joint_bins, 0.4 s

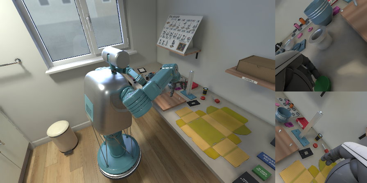R joints 59 132 -19 131 119 -57 23, 381 -385 1042, 0 0 -100, 100 0 0, 96, tips 15 -12 123, 21 106 124, 4 106 125. L joints 93 20 -96 116 38 -94 102, 506 34 756, 0 0 -100, -100 -10 0, 19, tips 17 -23 107, 17 -70 108, 7 -43 74. Torso joints 154. Base. Camera -210 -804 1541, 46 69 -57, 79 -60 -9

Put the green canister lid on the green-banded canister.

128 128 128 128 128 128 128 255 128 128 128 128 128 128 128 128 128 128 128 128 128 128 128 128 39 128 127 127 128 130 126 128 128 126 128 128 128 128
